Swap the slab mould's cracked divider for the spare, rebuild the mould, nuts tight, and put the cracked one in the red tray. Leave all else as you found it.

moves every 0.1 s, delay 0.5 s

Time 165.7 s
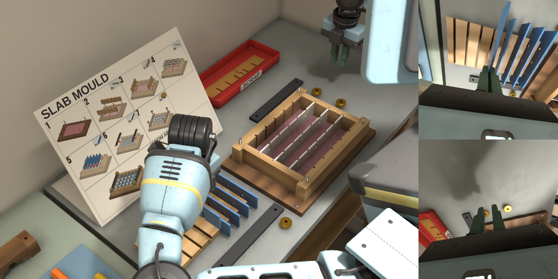C545 R584723547499600499573500432017e656680522 L487722424500600501565499576003e477680347

L503491503
L508483507
L520484517
L533492526
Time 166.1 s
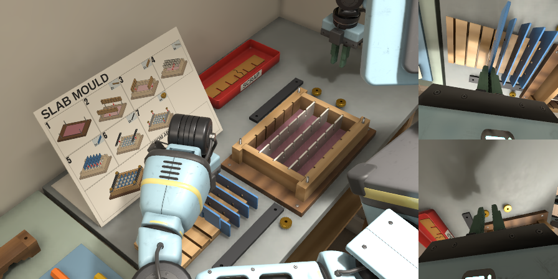C545 R584723547499600499573500432017e656680522 L487722424501600501565499576003e477680347

L539497531
L541499532500500500500e503493543
L542500532e506492545
L542500532e508493544
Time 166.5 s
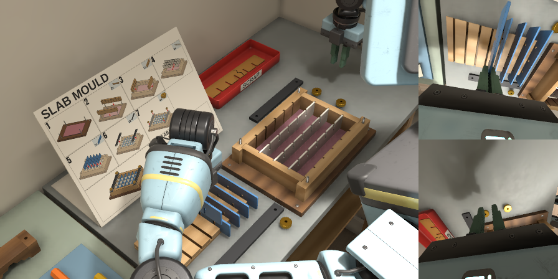C545 R584723547499600499573500432017e656680522 L488719424500600501565499576003e477679349

L541501532
L540499533
L541500532
L541500532
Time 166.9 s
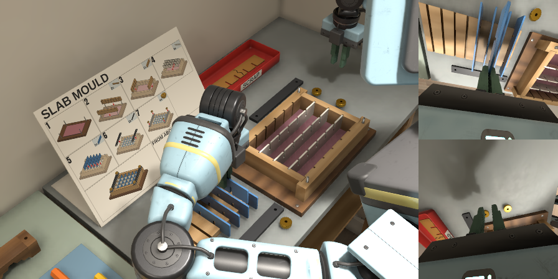C545 R584723547499600499573500432017e656680522 L505716437500600500565500576003e477677366

L540501531
L537503529
L525509520
L512514510e508504512
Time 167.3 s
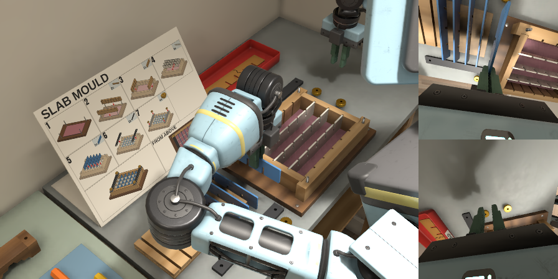C545 R584723547499600499573500432017e656680522 L523716451500600500565500576003e482674386

L503510503e502502503
L500503500
hold
hold
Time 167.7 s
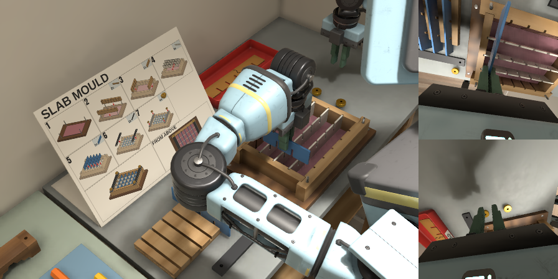C545 R584723547499600499573500432017e656680522 L540716464500600500565500576003e492674404

L500500500
hold
hold
L500503500
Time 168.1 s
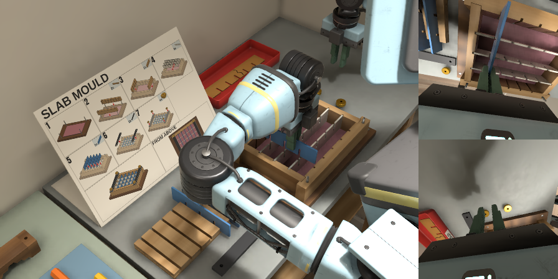C545 R584722547499600499573500432017e656680522 L544720467501600501565499576003e494675407

L500507500
L500508500499501501500
L499506500
L500506500500500500500
L500506500
hold
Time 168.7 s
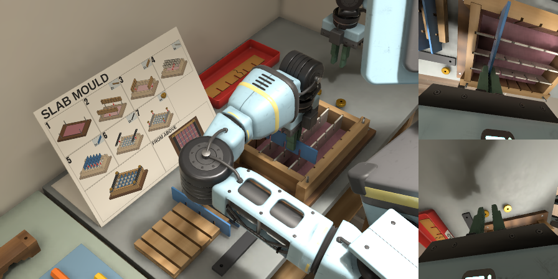C545 R584723547499600499573500432017e656680522 L544720467501600501565499576003e494675407

hold
hold
L500507500
L500515500499500499500
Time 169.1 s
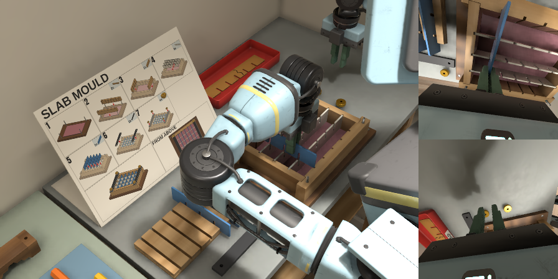C545 R584723547499600499573500432017e656680522 L544723467500600500566500575003e494677407

L500520500
L500519500499500499500
L501515499
L501510500
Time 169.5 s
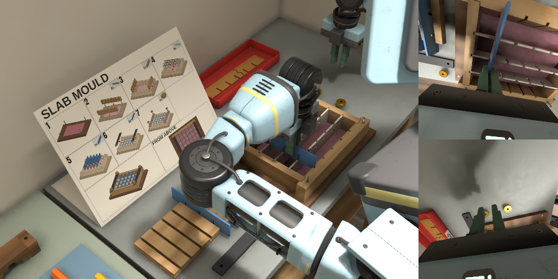C545 R584723547499600499573500432017e656680522 L544725467500600500566500575003e494677407

hold
hold
L500502499
hold
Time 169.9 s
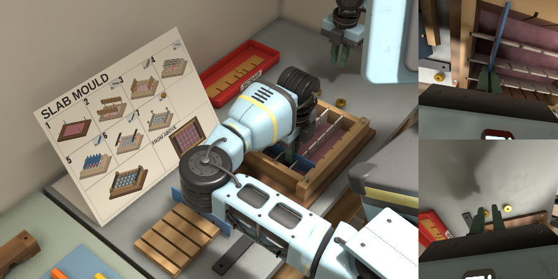C545 R584723547499600499573500432017e656680522 L544732467501600499566500575003e494682407

L500502500499500499514
hold
hold
hold
L501499499
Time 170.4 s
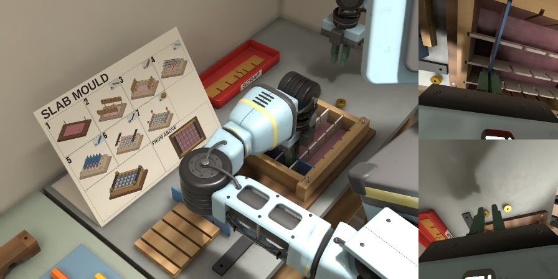C545 R584723547499600499573500432017e656680522 L544734467501600500566500575003e494683407

L500495499
L500490500
L499482501
L499475500
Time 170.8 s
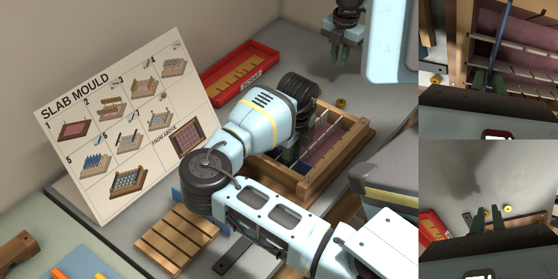C545 R584723547499600499573500432017e656680522 L544735467501600499566500575017e494683407

L495469497
L488468492
L476479482
L466492474e479495465
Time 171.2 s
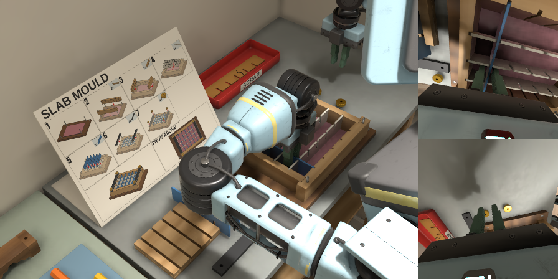C545 R584723547499600499573500432017e656680522 L544733466501600499566500575017e494682407

L461500471500500500500
L460501471
L460501470
L461500470500500501500
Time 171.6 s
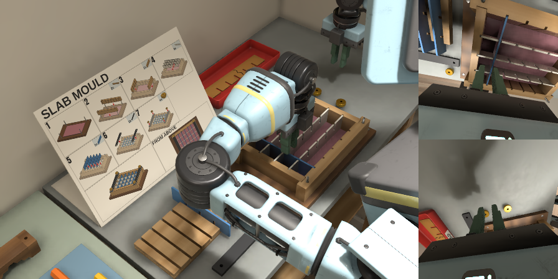C545 R584723547499600499573500432017e656680522 L540719464501600499566500575017e493676405

L461500471
L460500471
L460500471501500500500e494501458
L462502471e496501458
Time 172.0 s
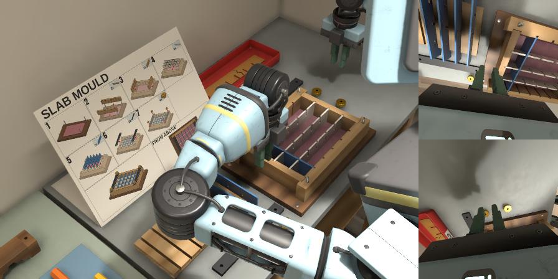C545 R584723547499600499573500432017e656680522 L525719453501600499566500575017e483676389

L469512476500499501500
L476522482
L487523491
L496520497500500500500
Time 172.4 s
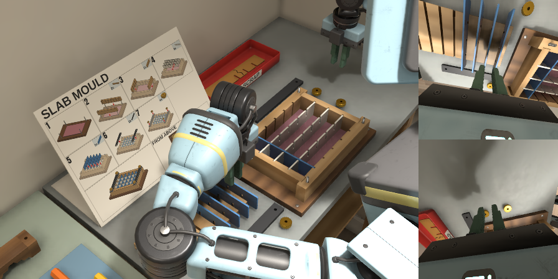C545 R584723547499600499573500432017e656680522 L505719439501600500566500575017e478678371

L500511500
L501504500
hold
hold
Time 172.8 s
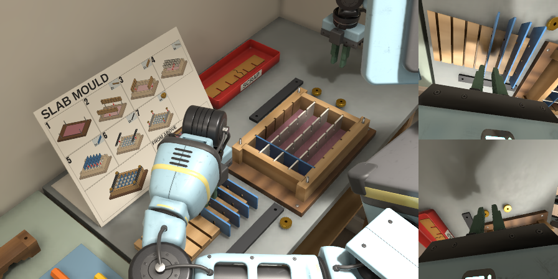C545 R584723547499600499573500432017e656680522 L493725430500600500565500576017e477680356

hold
hold
hold
L500509501
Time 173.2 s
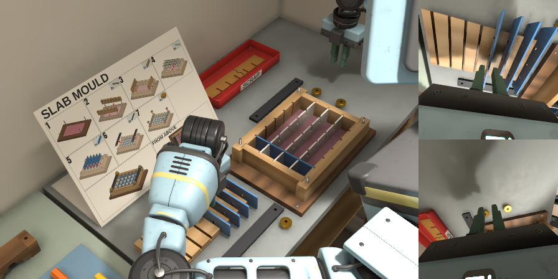C545 R584723547499600499573500432017e656680522 L493729430500600501565500576017e477683354

L500518501
L500521500
L500518500
L501511500
L500504500
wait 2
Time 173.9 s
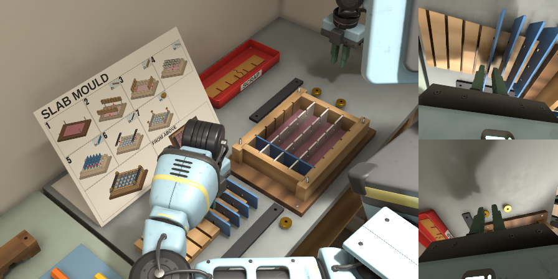C545 R584723547499600499573500432017e656680522 L493733430500600500565500576017e477684354

L500500500500500500483
hold
hold
hold
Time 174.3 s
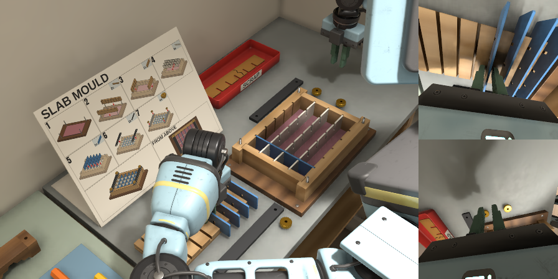C545 R584723547499600499573500432017e656680522 L493738430500600501565500576017e477687354

L500499500
L500497500
L500493500
L500486500
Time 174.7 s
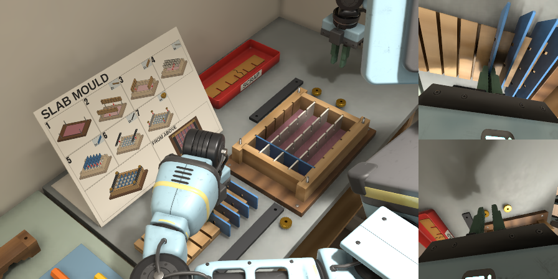C545 R584723547499600499573500432017e656680522 L493738430500600501565500576003e477687354

L500479500
L500474500e500487502
L500473500e500486501
L500477500
L500484500
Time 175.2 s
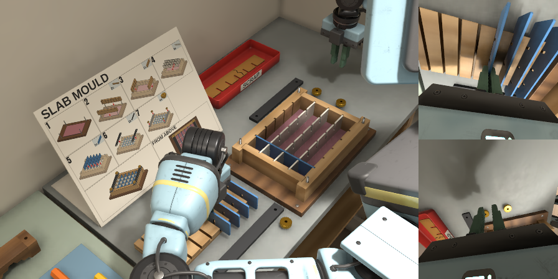C545 R584723547499600499573500432017e656680522 L493736430500600501565500576003e477686354

L500492500
hold
hold
L500500500
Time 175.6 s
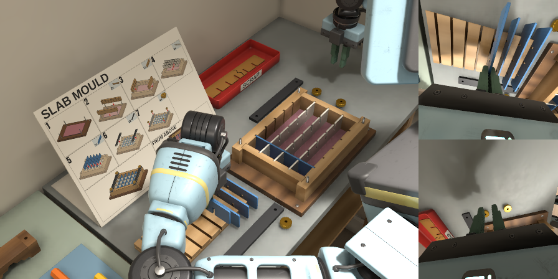C545 R584723547499600499573500432017e656680522 L493726430500600501565500576003e477681354

L501498500
L503491502
L508483507
L520485517
L533492527
L540497532e505493544
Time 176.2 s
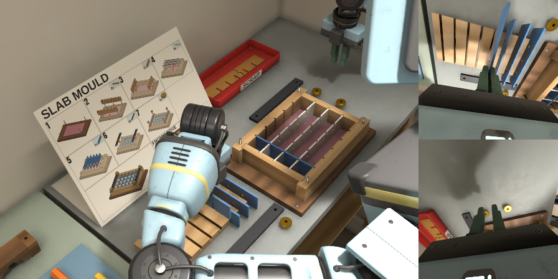C545 R584723547499600499573500432017e656680522 L493722430500600501565500576003e477680355

L542499534e508492546
L542500533e510495545
L542500533e513496545
L542499533501501500500e516495544
